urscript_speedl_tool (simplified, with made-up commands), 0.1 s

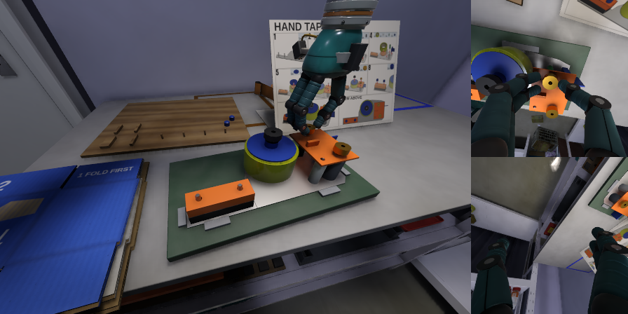R 331 -21 6, 26 94 22, -66 0 75, 126, tips 0 -75 146, 12 74 147, -12 74 147. L 150 150 284, 0 100 0, 92 0 40, 26, tips 0 22 145, 12 -21 146, -12 -21 146. Base. Head 28 40. Camera 254, 0 64 77, 100 0 0

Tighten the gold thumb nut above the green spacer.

right: speedl(in_tool([0.000, 0.000, 0.000, 0.00, 0.00, 0.00]), a=5)
right: rq_move(0)
right: set_thumb([0.000, 0.000, 0.000])
right: set_index([0.000, 0.000, 0.000])
right: set_middle([0.000, 0.000, 0.000])
left: speedl(in_tool([0.004, 0.000, -0.001, -0.02, 0.00, -2.12]), a=5)
left: rq_move(200)
left: set_thumb([0.000, 0.000, 0.000])
left: set_index([0.000, 0.000, 0.000])
left: set_middle([0.000, 0.000, 0.000])
set_base([0.000, 0.000, 0.00])
set_head([0.00, 0.00])
